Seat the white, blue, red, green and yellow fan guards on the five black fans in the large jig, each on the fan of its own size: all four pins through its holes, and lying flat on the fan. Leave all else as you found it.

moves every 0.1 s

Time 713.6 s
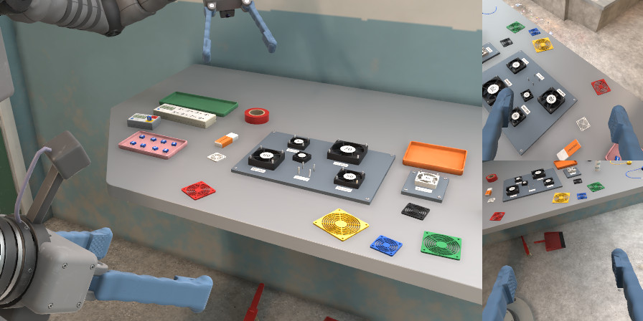C528 R475588357548558566581499442124e363572306 L496581520521565427402508479124e411576590

L500500500500500500487
L504506497501497501500
L511514493503493503473
L519525488506487505500
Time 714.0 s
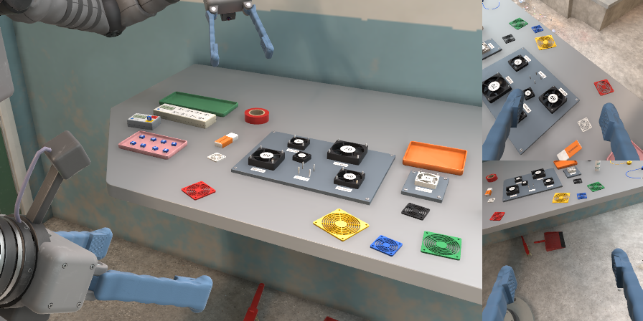C528 R475588357548558566581499442124e363572306 L498583518523567429403506475097e412576590

L525532485508483507484
L529537484509480507500
L530538483509479507486e523510485
L531539482509479507500e526514480
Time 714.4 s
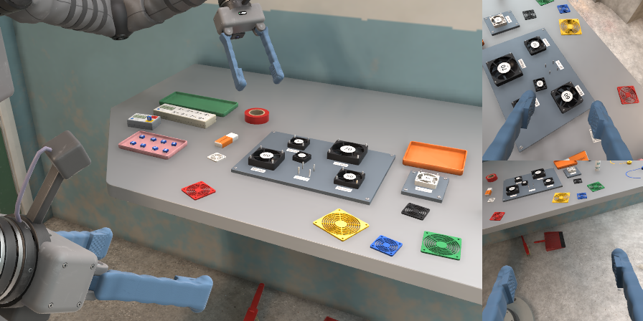C528 R475588357548558566581499442124e363572306 L507596513530576443411501454071e417577587

L531539482509479508487
L531539482509479508500
L530539482509479508486
L530539482509479507500
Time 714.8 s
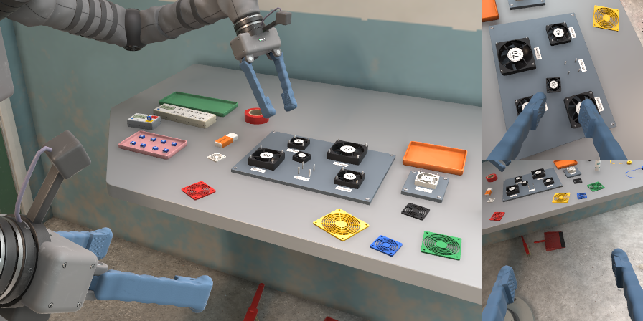C528 R475588357548558566581499442124e363572306 L518609507534584459424498434044e428582578

L529539482509479507500
L526534484508482506500
L520528487506488504500e521504477
L513519492e512500488
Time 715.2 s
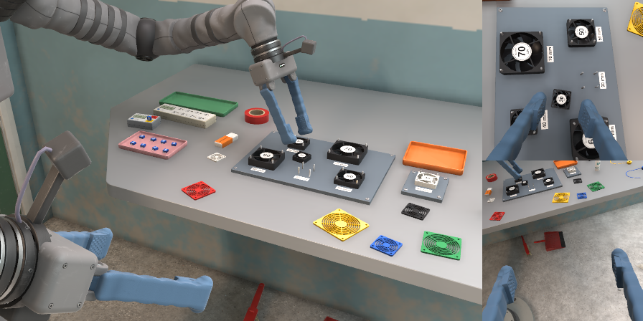C528 R475588357548558566581499442124e363572306 L526621502534590472438499422044e438585568

L506510496501498500497
hold
L501501500500500500497
hold
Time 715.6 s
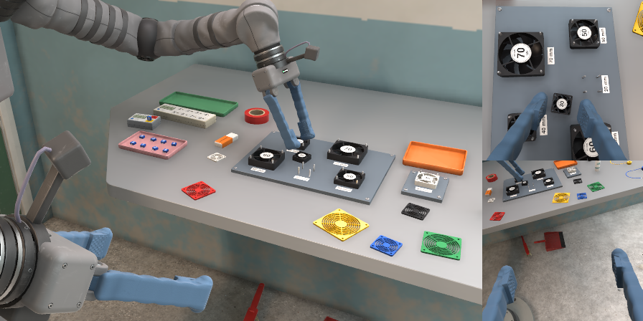C528 R475588357548558566581499442124e363572306 L527622501535590473439500421041e439585567

hold
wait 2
L503505497
L505510495
L505514494
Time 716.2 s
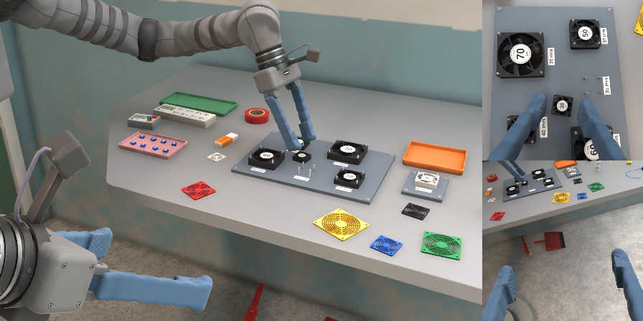C528 R475588357548558566581499442124e363572306 L528624501535590473439500421041e440585566

L503515496
L501514498
L501513500
L500509500
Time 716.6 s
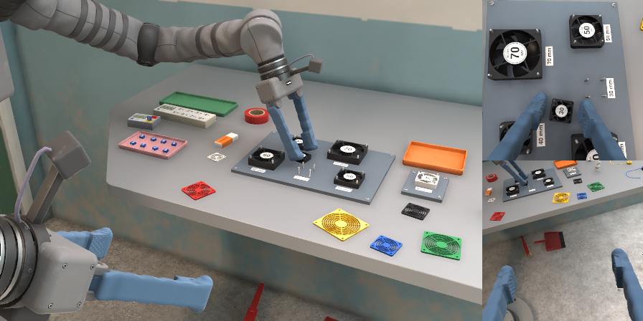C528 R475588357548558566581499442124e363572306 L529628499534590473439500421041e440587564

hold
L500502500
hold
L500500500500500500480
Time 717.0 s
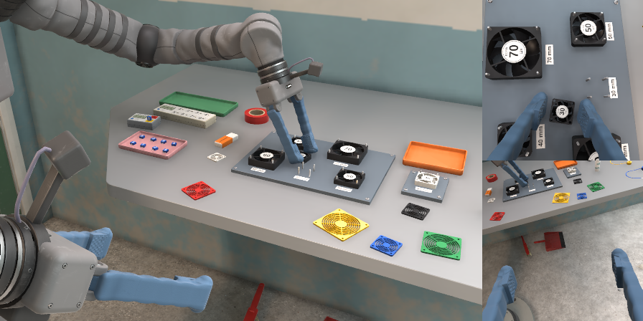C528 R475588357548558566581499442124e363572306 L529630500535590473439500421041e439588564

L500500500
hold
hold
hold
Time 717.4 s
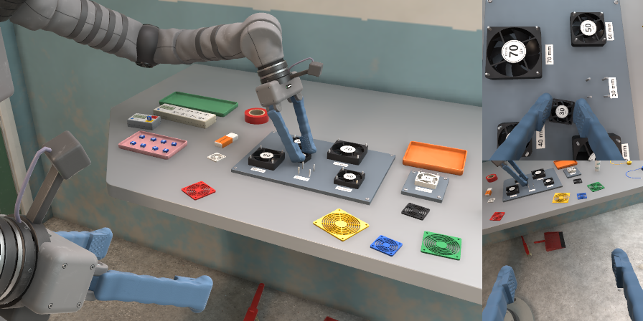C528 R475588357548558566581499442124e363572306 L529630500535590473439500421029e439588564

hold
hold
L500500500500500500490
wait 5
L500496500
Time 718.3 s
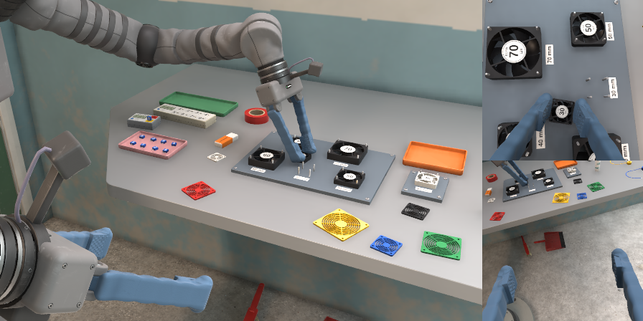C528 R475588357548558566581499442124e363572306 L529630500535590473439500421028e439588564

L500492500
L500486500
L500482499
L501482493500496500500
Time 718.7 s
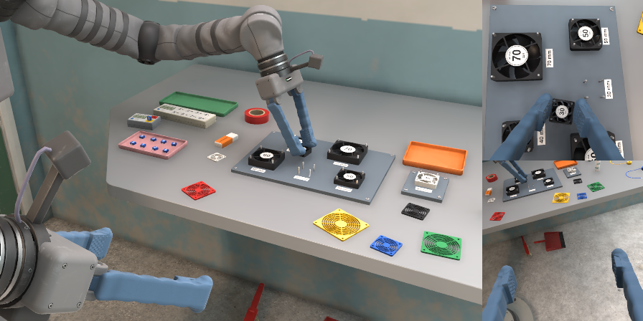C528 R475588357548558566581499442124e363572306 L529625499535590473439500421028e440586565

L501485485500492500500e511489496
L502491473500488500500e517488490
L503496465500486500500e521487485
L503502467500487500500e519490484
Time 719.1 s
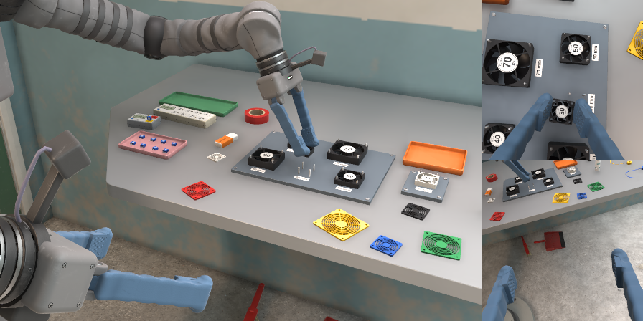C528 R475588357548558566581499442124e363572306 L530622490538590478450500413028e445583562

L502507475500490500500e514492488
L501507486e508493495
L501506494e503494500
L500503498
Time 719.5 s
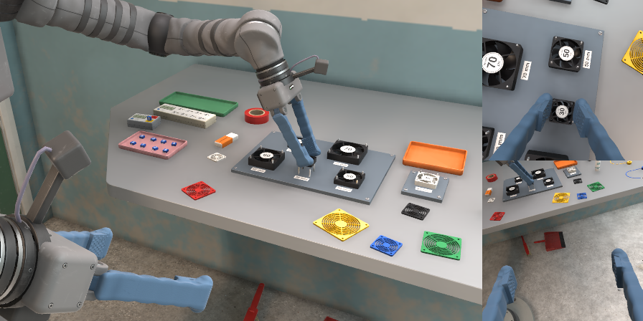C528 R475588357548558566581499442124e363572306 L530624485539590481456500410028e449580559

hold
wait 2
L500501500
L500503500
L500504500
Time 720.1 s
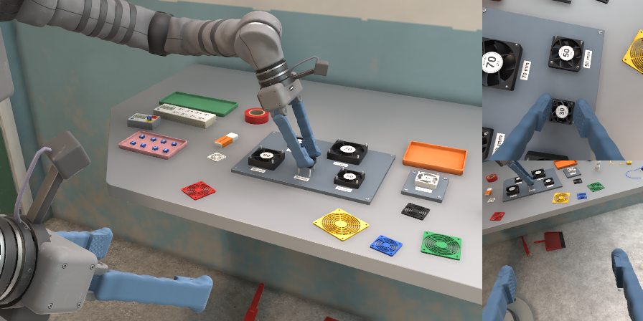C528 R475588357548558566581499442124e363572306 L530625485539590481456500410028e449580559

hold
L500502500
L500502501
hold
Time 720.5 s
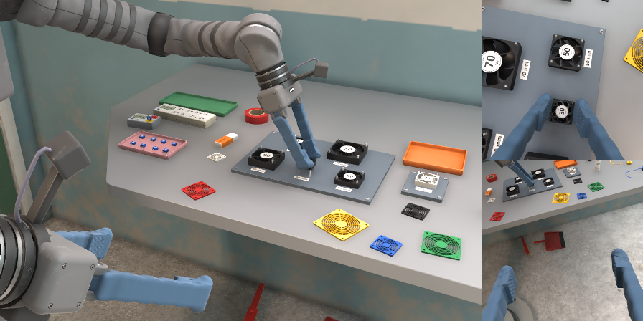C528 R475588357548558566581499442124e363572306 L530626485539590481456500410028e449580559

L499502500
hold
L500502499
hold
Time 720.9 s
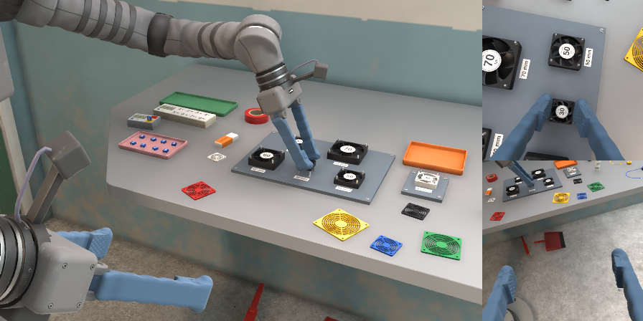C528 R475588357548558566581499442124e363572306 L530626485539590481456500410028e449580559

L501501500
L500502500
hold
L500502500
hold
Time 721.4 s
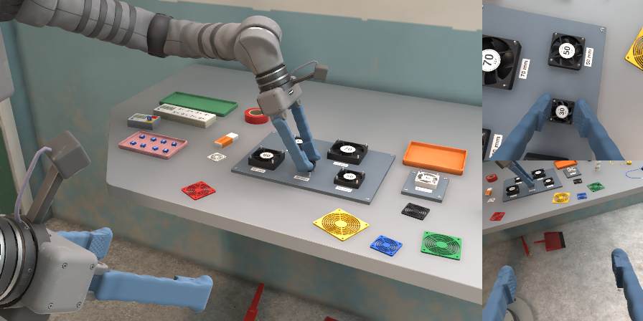C528 R475588357548558566581499442124e363572306 L530627485539590481456500410028e448581559

hold
L500503500
L500506500
L500508500
L500508500
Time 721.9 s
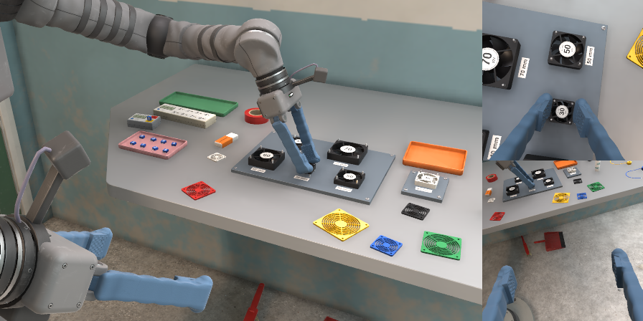C528 R475588357548558566581499442124e363572306 L530629485539590481456500410028e448581559

hold
hold
hold
L500500500500500500510
hold
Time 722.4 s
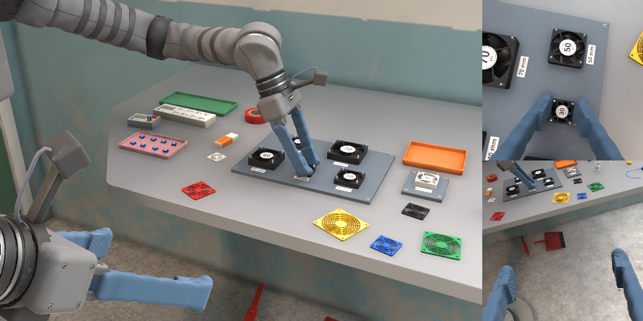C528 R475588357548558566581499442124e363572306 L530630485539590481456500410028e448582559

hold
hold
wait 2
L500491500500494500500e504492500
L500482501500488500500e508484501
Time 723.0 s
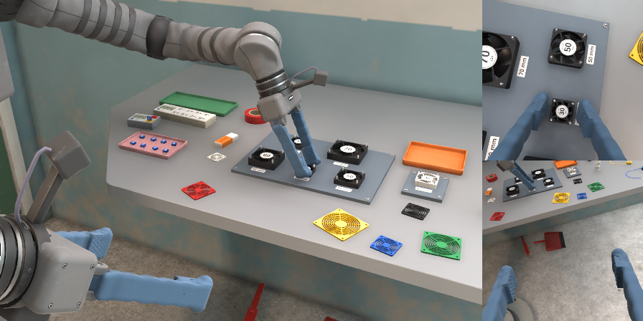C528 R475588357548558566581499442124e363572306 L530629485540590481458500409039e448581559

L497474503500482501500e511476502
L491473505500479502500e510474504
L483479509500478502500e506475507
L476488511500478501497e502479510
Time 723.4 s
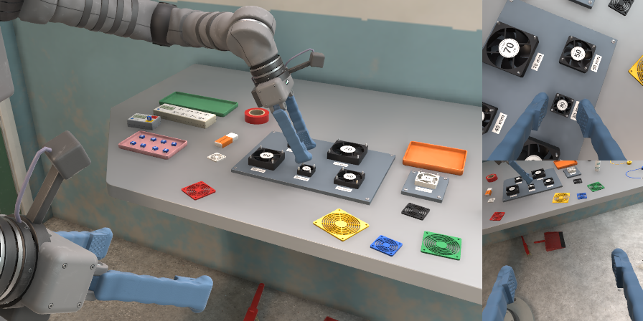C528 R475588357548558566581499442124e363572306 L527621487542590490479499402039e451573560

L471496514500478501500e499481512
L470499514500477502496e498483511
L469500515500477502500e499483510
L468501514500477502500e500483508
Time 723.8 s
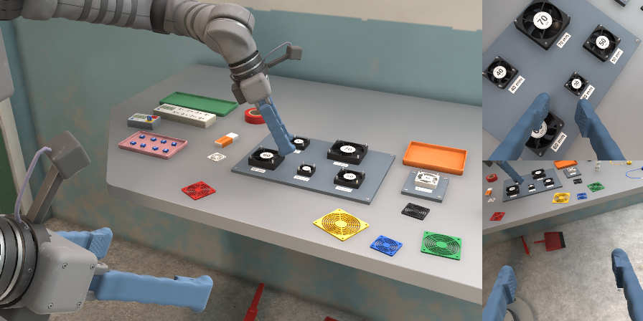C528 R475588357548558566581499442124e363572306 L517620491542591501506499400035e451567564

L469501515500478502500e500483507
L469501514500478502500e500483506
L469501514500478502500e501484505
L468501515500477502497e501484504
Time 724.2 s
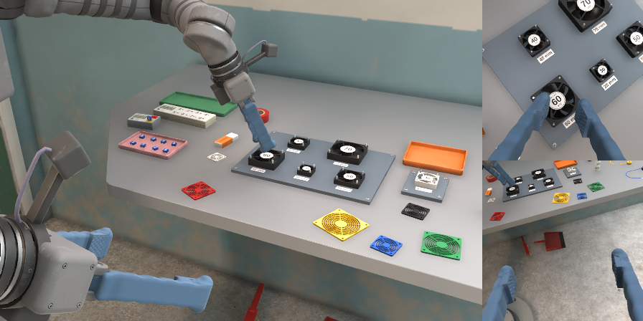C528 R475588357548558566581499442124e363572306 L507620496539591512532499405035e451562566

L468501515500477502500e501485503
L468501514500478503496e501485503
L468501514500478503500e501485502
L468502514500478502500e501486503
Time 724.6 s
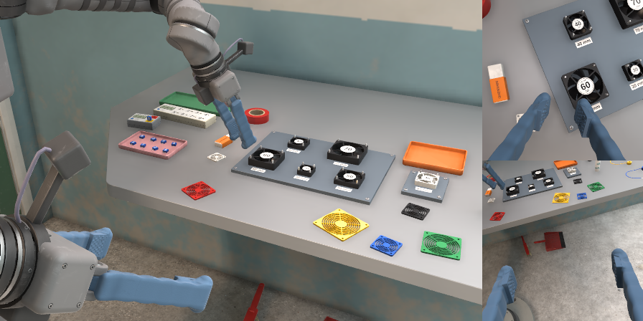C528 R475588357548558566581499442124e363572306 L496620501533592521556499417030e451557568

L468505514500480502500e499488504
L470509514500483502500e498491505
L476513511e497493505
L483515508500495501500e498495504
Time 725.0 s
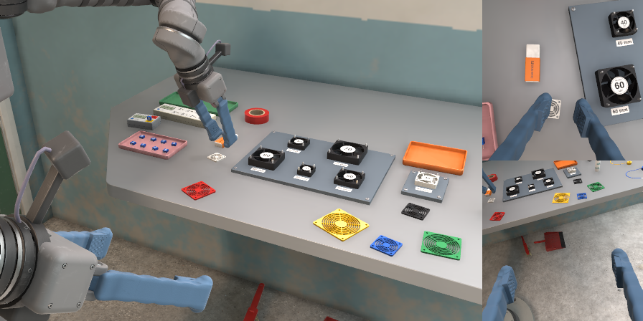C528 R475588357548558566581499442124e363572306 L485623506527593527571500430031e450553569

L491511504e499497502
hold
hold
L499500500
hold
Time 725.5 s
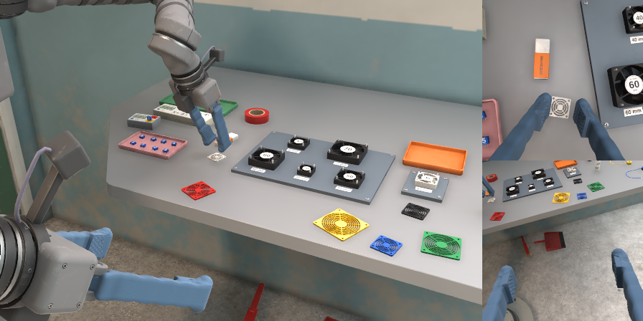C528 R475588357548558566581499442124e363572306 L483626507526593527572500431031e449552570

hold
L505505505500500500480
L509511509
L510515511
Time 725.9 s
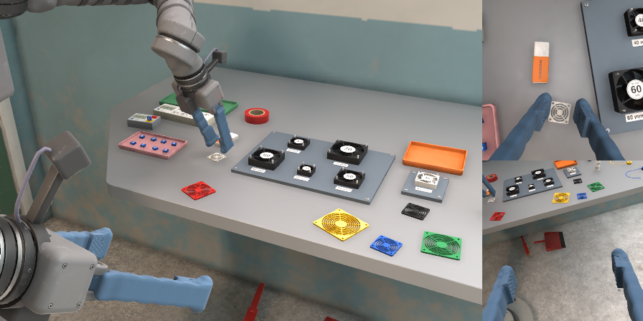C528 R475588357548558566581499442124e363572306 L485628509526593527572500431030e449553571

L508515509
L505514505
L502513502
L496510496501498499500
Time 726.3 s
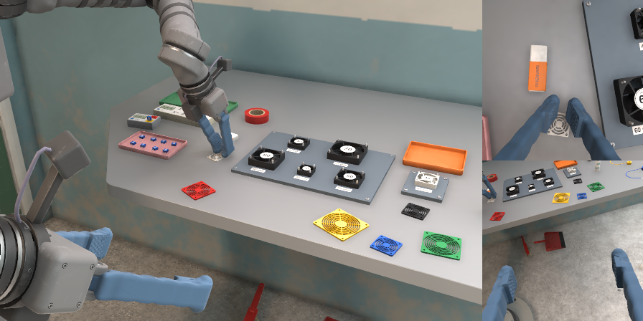C528 R475588357548558566581499442124e363572306 L486632510526593527573500431010e448555572

L491505489501497499500e511499488
L485505480501495499500e519494479
L480505473502494499500e525490470
L476505470502493499500e529488462
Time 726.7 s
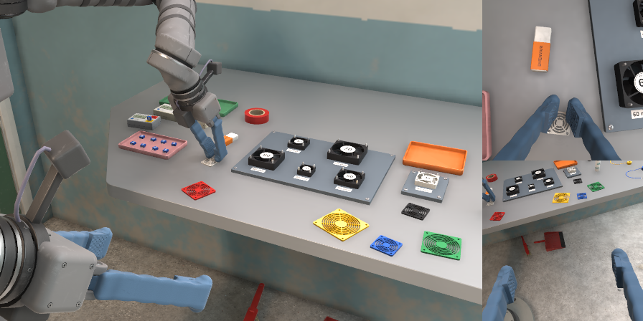C528 R475588357548558566581499442124e363572306 L482632504526592531576500435010e453553566

L474505468502492499500e530486457
L473505467502492499500e529486453
L474505467502492499500e528486449
L474505467503492499500e525487446
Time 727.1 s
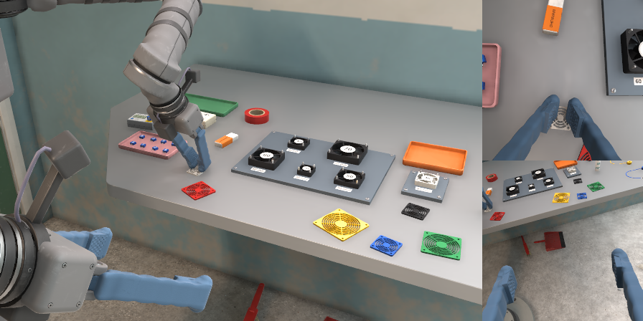C528 R475588357548558566581499442124e363572306 L473632493525590535582500443010e463547551

L474505467503492499500e522493446
L474505467502492499500e518498447
L474505467502492500500e515499447
L474505468502492500500e512502448
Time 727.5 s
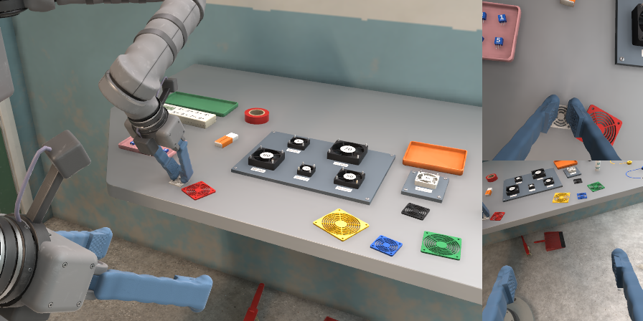C528 R475588357548558566581499442124e363572306 L465632482523588541587500451011e470544533

L475505468502492499500
L477505471502493499500
L480505475502494499500
L484505480501496500500
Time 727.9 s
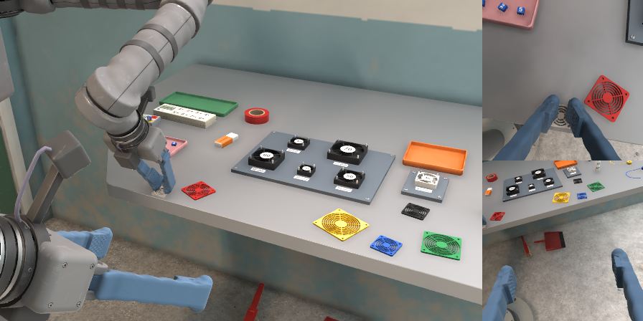C528 R475588357548558566581499442124e363572306 L458632472521587545591500459011e472545517

L488505486500497500500
L493505492
L496505496
hold
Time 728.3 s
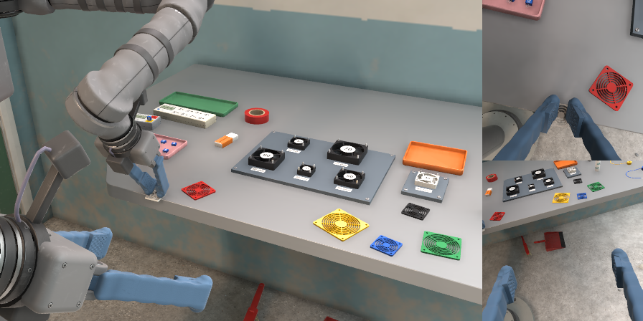C528 R475588357548558566581499442124e363572306 L456632469520587546592500460010e472547512

hold
hold
L500505501
L501505502
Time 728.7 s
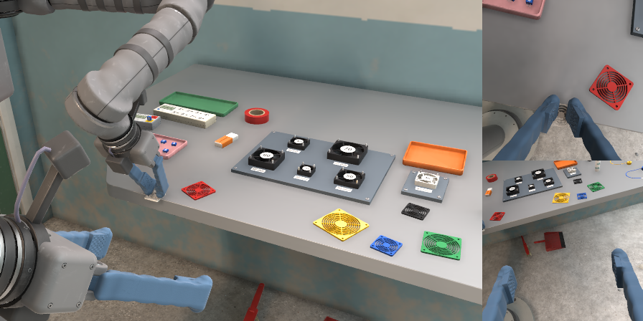C528 R475588357548558566581499442124e363572306 L456632469520587546592500460010e472547512

hold
L501504502
L501500501
L500496501501500500529
L500495501
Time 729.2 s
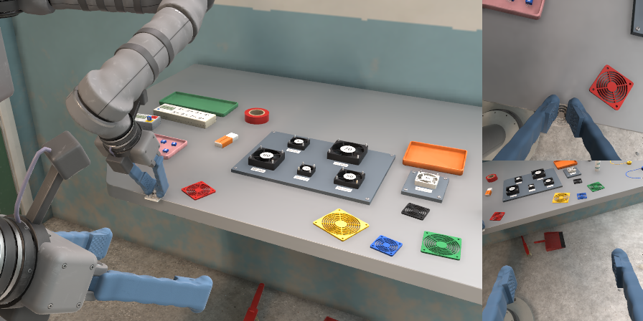C528 R475588357548558566581499442124e363572306 L456631469520587546592500460011e472547512

hold
L501497500
hold
hold
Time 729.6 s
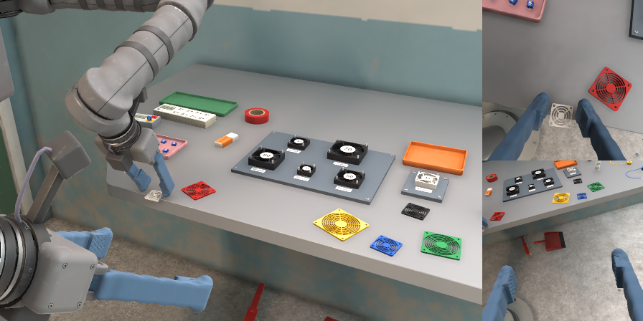C528 R475588357548558566581499442124e363572306 L456630469520587546592500460039e472546512

hold
hold
L499503495500502500500
L497505490500504500500
L497507490500505500500
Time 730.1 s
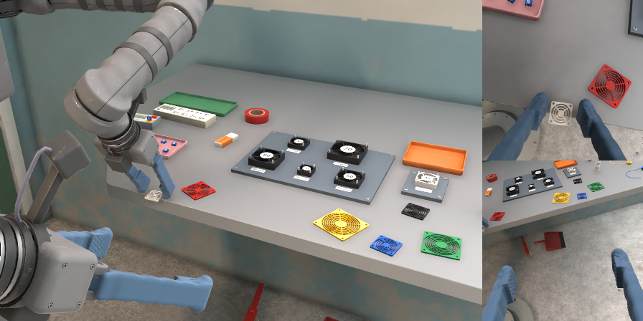C528 R475588357548558566581499442124e363572306 L455631468521586546591500459039e472546511

L498506494
hold
L500502500
hold
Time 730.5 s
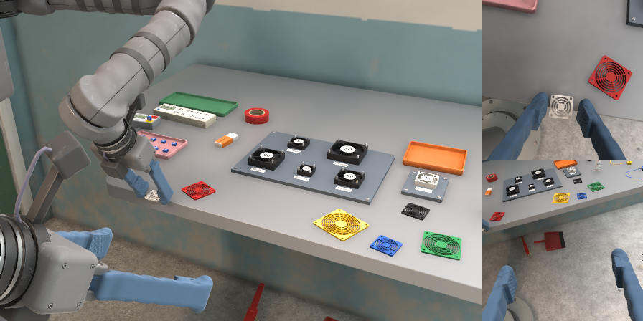C528 R475588357548558566581499442124e363572306 L455633467522586545590500456039e472547509

L500501501500500500481
hold
L500500500
hold
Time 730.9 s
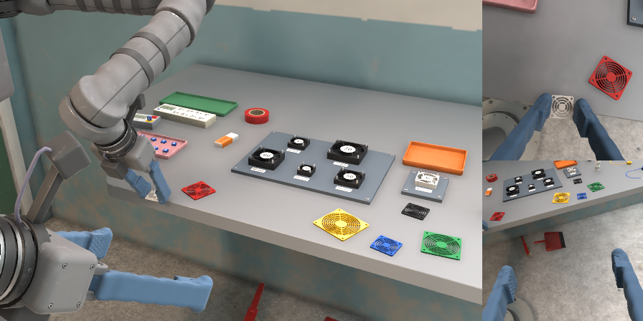C528 R475588357548558566581499442124e363572306 L455633467522586545590500456029e472547509

hold
L500500500
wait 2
L503491501500506500500
L508483502500512500500
L517479504500518500500
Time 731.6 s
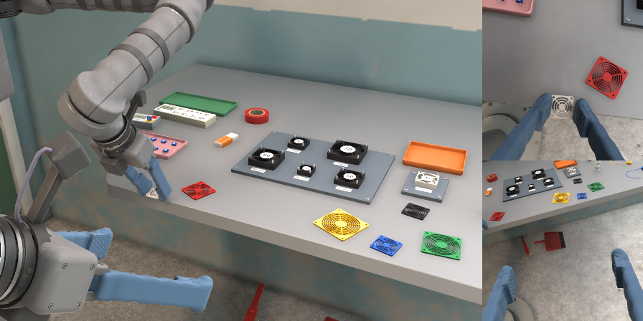C528 R475588357548558566581499442124e363572306 L456630467525587544587500451029e472544510

L526482506500521500500
L532485508500522500500
L535487509500523500500
L535488509500523500500
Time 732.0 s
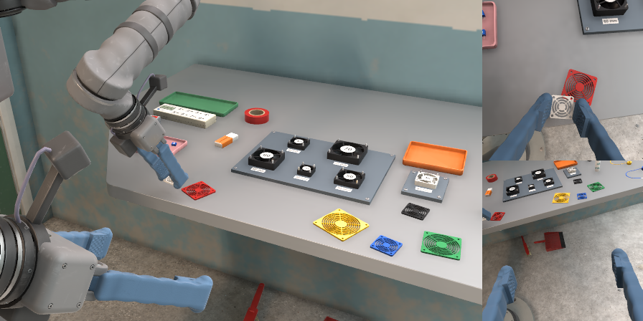C528 R475588357548558566581499442124e363572306 L466625469535587536572500431029e472535517

L536490509500523499500
L536492509500523499500
L536495509500523499500
L536497509500524500500
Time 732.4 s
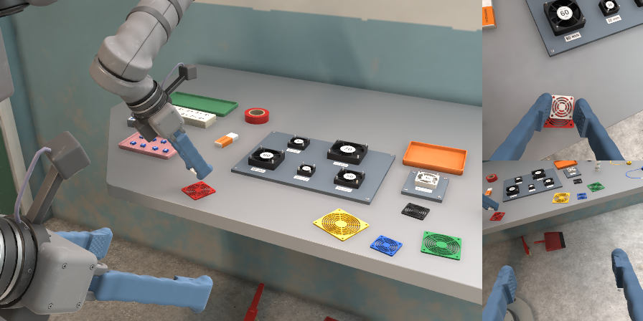C528 R475588357548558566581499442124e363572306 L478622473543586525550500414029e470530529

L536498509500524500500
L537499509500523500500
L536499510499523499500
L536500510499523499500
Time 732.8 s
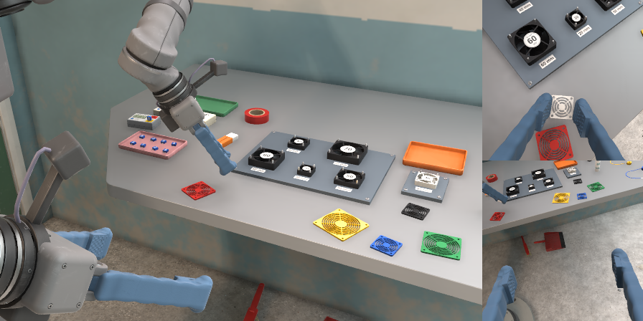C528 R475588357548558566581499442124e363572306 L490621476548587513525501403029e465529542

L536499510499523499500
L536499509500523500500
L536499509500524500500
L536499509500524500500e483502530
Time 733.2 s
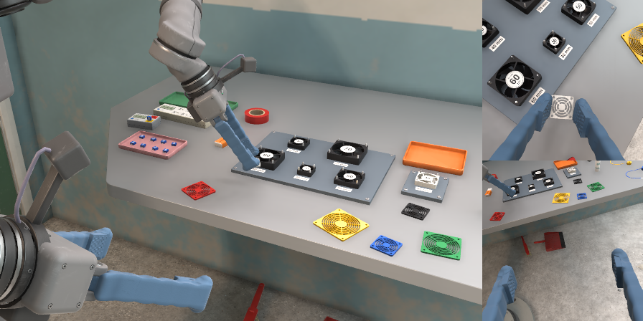C528 R475588357548558566581499442124e363572306 L503621479550587499497501400029e460530555

L536500510499523499500e484502526
L536499509499523499500
L535500510499523500500
L536500509499523500500
